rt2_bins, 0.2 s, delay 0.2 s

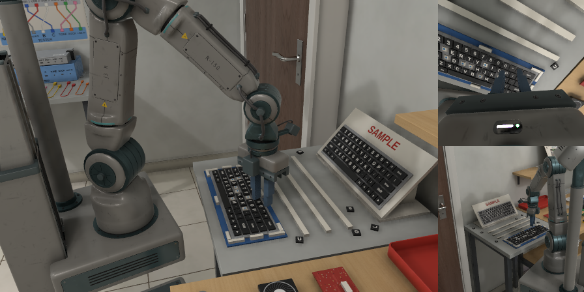R 339 -213 50, 0 0 -100, 24 -97 0, 26. Base. Camera -25 -799 518, 37 82 -44, 90 -43 -5

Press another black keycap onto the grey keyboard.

0 133 97 122 127 127 175 195 128 128 128
